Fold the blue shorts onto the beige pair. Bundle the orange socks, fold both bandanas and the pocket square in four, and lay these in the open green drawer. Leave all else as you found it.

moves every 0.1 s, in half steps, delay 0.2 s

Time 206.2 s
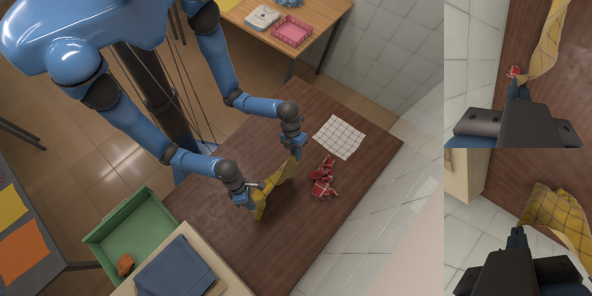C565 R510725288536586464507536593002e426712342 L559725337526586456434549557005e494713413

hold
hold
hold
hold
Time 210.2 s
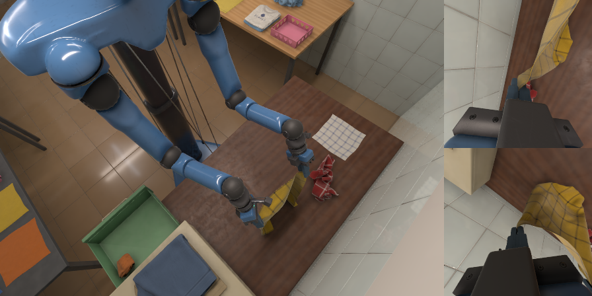C565 R515735275542580458502546589002e424712341 L565736324533580450438558553005e494713411

R470546530496494502500 L470548530
R468546530494494502500 L468546530498500498500
R468546532494494502500 L468546532
R468546532496494502500 L468546534
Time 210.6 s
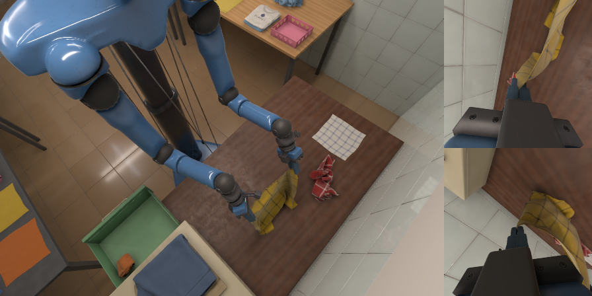C565 R509746281542580457496549587002e415716347 L559746331533580449439559553005e485716420

R468546532496494502500 L468546532
R470546530496494502500 L470548530500500498500
R470548530496494502500 L470548530
R468548530494492504500 L470548532
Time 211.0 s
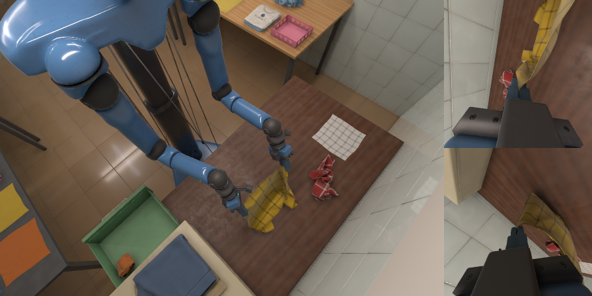C565 R502756288543579456491552585002e405718353 L552756338534579448439560552005e478718428

R468548530494490504500 L470548532
R470548532494490504500 L470548530498500500500
R470548530494490506500 L470548530
R470548528494490506500 L470548530
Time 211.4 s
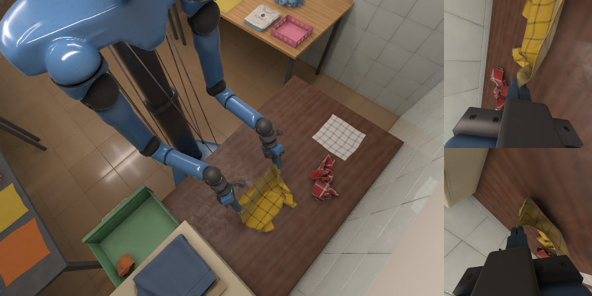C565 R495767295544578456484555582002e397719358 L546767345534578448440561552005e471718435

R470550530494490506500 L470550530
R470548530494488506500 L470550530
R470548530494488506500 L470548532
R468548532494490506500 L468546532
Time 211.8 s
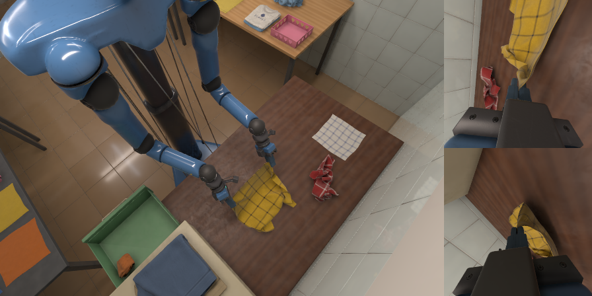C565 R488778302543579456475558578002e390718361 L539778351534578448440561551005e466718441

R468546532494490506500 L468546532
R466544532494488506500 L468544532502500502500
R466544534495486508500 L466544534
R466542534495486508500 L466544534
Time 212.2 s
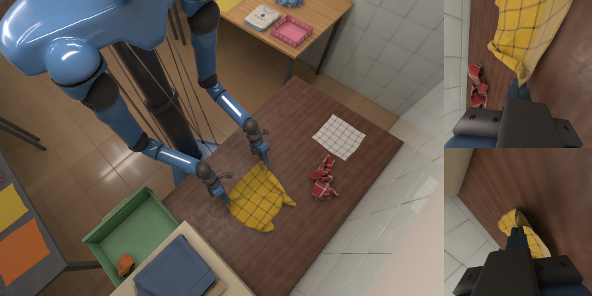C565 R482788308543579456466559573002e384718363 L532788358534578448440561551005e462717446

R466542534495488508500 L466542534502500502500
R464542537495488508500 L464540537
R466540534497486508500 L466538534502500502500
R470532528497488508500 L472532530
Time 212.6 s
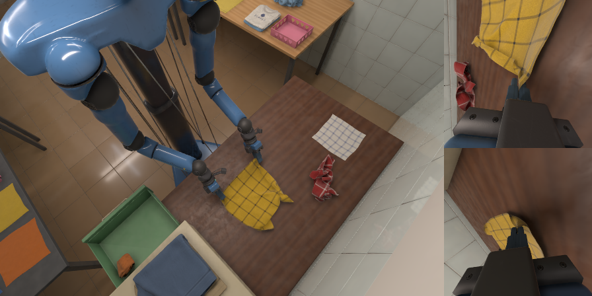C565 R474798316542580457455560566002e379717363 L525798366533579449439559552005e458716451

R479520521496492506500 L479522521
R489512513 L489512511
R496504502500498502500
L500500500
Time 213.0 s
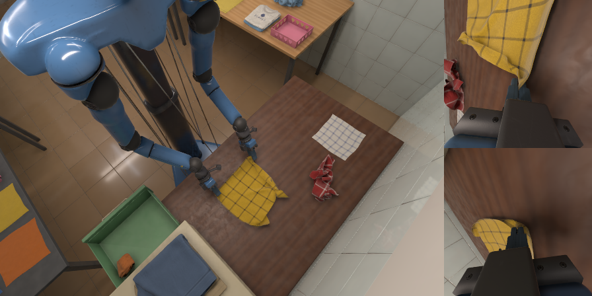C565 R468804322542580458447559561002e377716363 L519804372533580450438558553005e456715453

hold
hold
hold
hold
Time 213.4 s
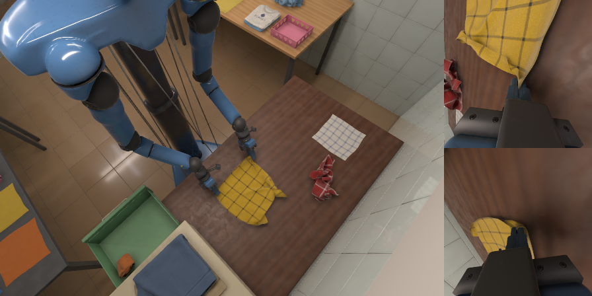C565 R468804322541581458447559561002e377716363 L519804372533580450438558553005e456715453

hold
hold
hold
hold
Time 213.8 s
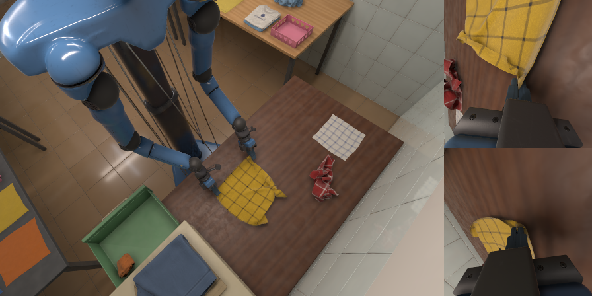C565 R468804322541581458447559561002e377716363 L519804372533580450438558553005e456715453

hold
hold
hold
hold
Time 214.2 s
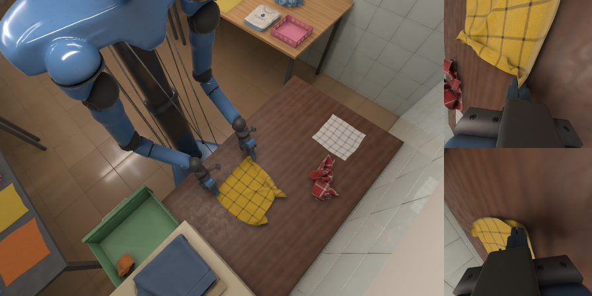C565 R468804322541581458447559561002e377716363 L519804372533580450438558553005e456715453

hold
hold
hold
hold
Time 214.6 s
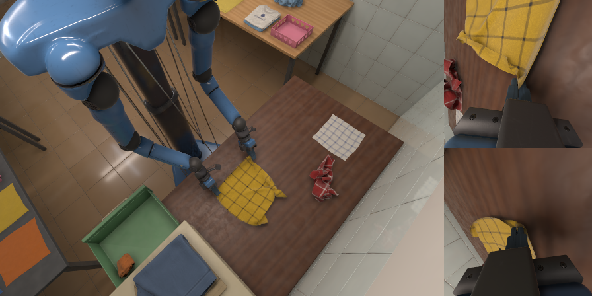C565 R468804322541581458447559561002e377716363 L519804372533580450438558553005e456715453

hold
hold
hold
hold
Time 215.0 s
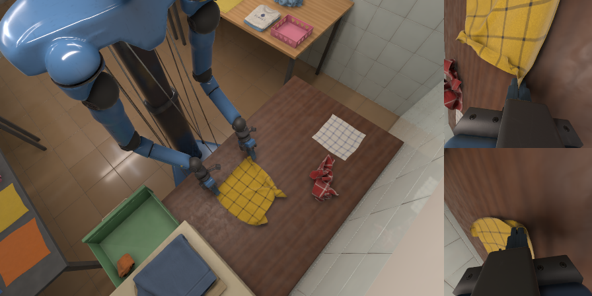C565 R468804322541581458447559561002e377716363 L519804372533580450438558553005e456715453

hold
hold
hold
hold
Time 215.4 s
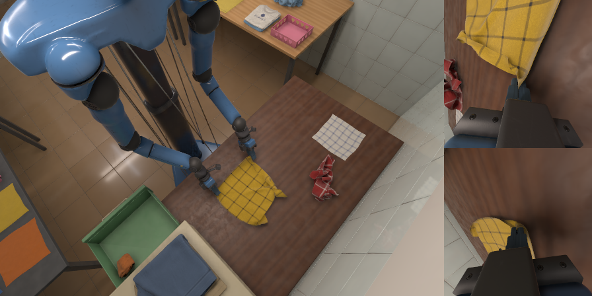C565 R468804322541581458447559561002e377716363 L519804372533580450438558553005e456715453

hold
hold
hold
hold
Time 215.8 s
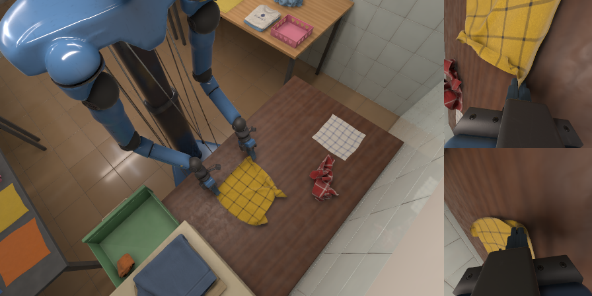C565 R468804322541581458447559561002e377716363 L519804372533580450438558553005e456715453

hold
hold
hold
hold
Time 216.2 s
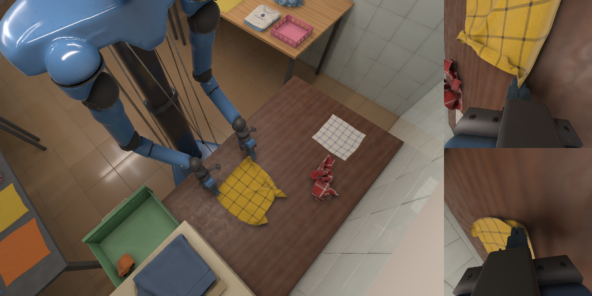C565 R468804322541581458447559561002e377716363 L519804372533580450438558553005e456715453

hold
hold
hold
hold
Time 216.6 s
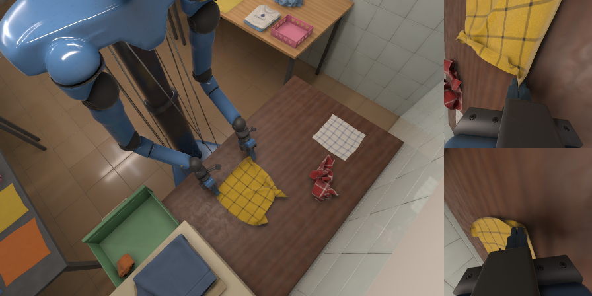C565 R468804322541581458447559561002e377716363 L519804372533580450438558553005e456715453

hold
hold
hold
hold
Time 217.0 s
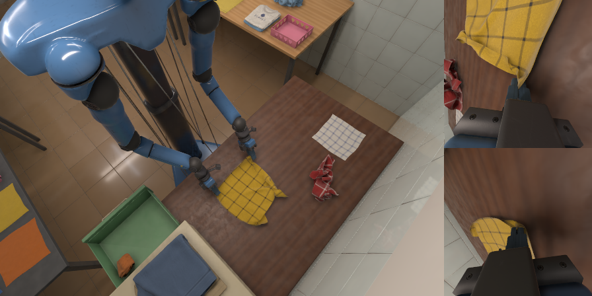C565 R468804322541581458447559561002e377716363 L519804372533580450438558553005e456715453

hold
hold
hold
hold
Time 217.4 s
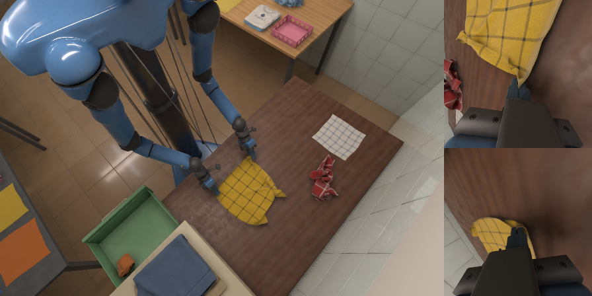C565 R468804322541581458447559561002e377716363 L519804372533580450438558553005e456715453

hold
hold
R500500500500500500522 L500498500500500500518
R496498498
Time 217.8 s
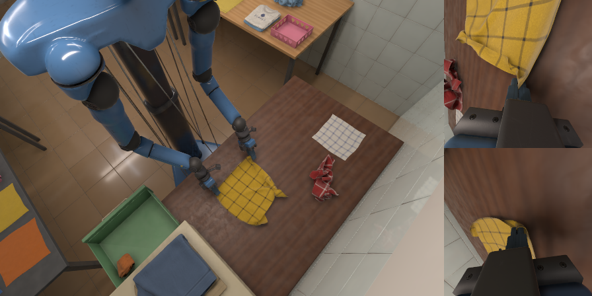C565 R468804322541581458447559561002e377716363 L519804372533580450438558553005e456715453

R492496499 L500496500
R490496499 L500494500
R492496497
R492496497 L500498500
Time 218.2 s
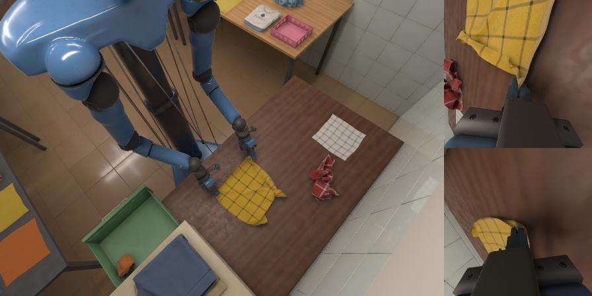C565 R467803322541581458447559561016e375716363 L519804372533580450438558553021e456715454

R492496497
R494498498
hold
hold
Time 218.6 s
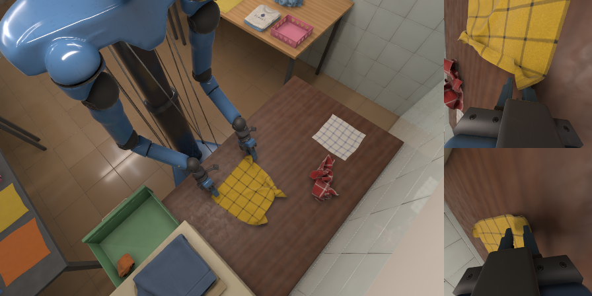C565 R465803321541581458447559561024e374716364 L519803372533580450438558553023e456715454

R486498499 L497498512
R470496496500500500536 L494494528500500500536
R460484495500498500500 L497484538502498502500
R460474495502494502500 L503474540502496504500
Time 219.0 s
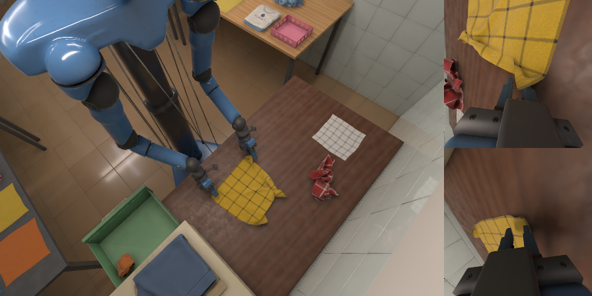C565 R463803321541581458447559561024e372715366 L519803374533580450438558553023e454714455

R476474496505486508500 L506472530505488508500
R494476498505476514500 L509476515509480511500
R504474498507472516500 L514474505509476513500
R508468497509472515500 L516470503509474513500
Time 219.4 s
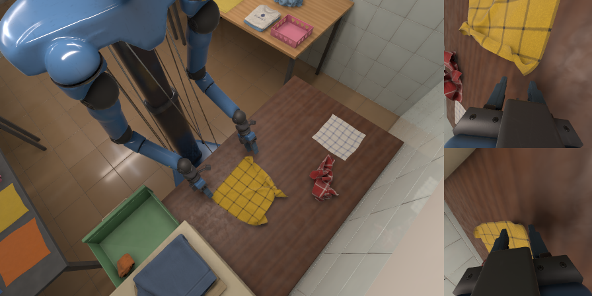C565 R456798320541583463440555558058e368713372 L519798381532583454432554550059e449713456

R508464495509470515500 L514466501511474513500
R506462496507470516500 L514462499511476513500
R508460493507470516500 L512458497509474515500
R507462491507470516500 L510462495509474515500
